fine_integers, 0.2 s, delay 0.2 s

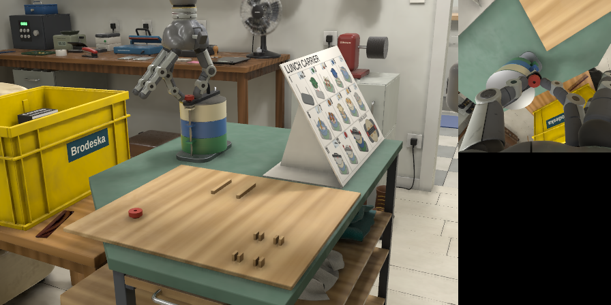R 779 0 182, 0 0 -100, 55 83 0, 23, tips 0 -25 176, 30 124 157, 0 21 178, -30 123 159. Base. Camera 59 1044 415, 48 -83 -30, -87 -50 -2
77924,-50,18203,-9069,-30045,34,2296,0,-2532,17584,3034,12423,15743,0,2094,17848,-3034,12272,15884,0,0,0

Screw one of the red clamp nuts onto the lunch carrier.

77968,3,18043,-17132,-26289,33,582,0,-1924,17377,3034,11393,16506,0,871,17427,-3034,11242,16701,1,1,-2
